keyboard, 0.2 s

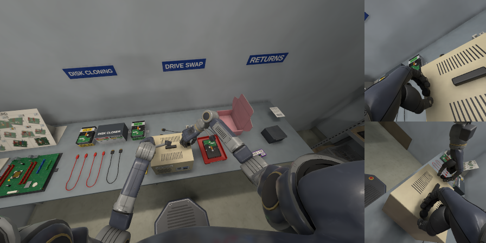R 40 685 354, 1 100 0, -95 1 -30, 25, tips 15 27 124, 24 66 125, 6 67 125, -10 40 66, -22 39 59. L -176 685 321, 0 100 0, 35 0 -94, 24, tips 15 -27 125, 24 -66 126, 6 -67 126, -10 -40 66, -21 -39 60. Base. Head -10 52. Camera 1680, 0 79 61, 100 0 0

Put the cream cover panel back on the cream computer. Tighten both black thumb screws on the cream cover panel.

R> a1 q21 L> f1 w1 q21
